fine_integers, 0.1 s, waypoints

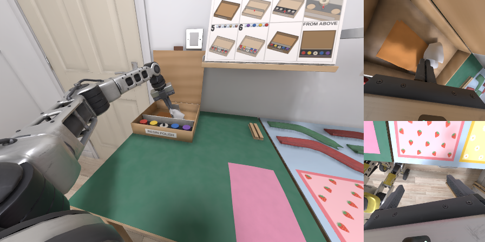R 330 -341 167, 0 0 -100, 61 -79 0, 110. L 582 443 79, 30 -20 -93, 62 -70 35, 2. Base. Head 34 32. Camera 114 50 368, 70 47 -53, 56 -83 0
32985,-34054,16699,-29705,-10136,-1,10951,58182,44322,7910,26292,10292,2989,194,0,0,0,5937,5598

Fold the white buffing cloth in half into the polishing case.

33051,-33980,16700,-29790,-10159,-9,10927,58294,44871,7717,25903,10330,2966,174,-3,-1,-7,5794,5578
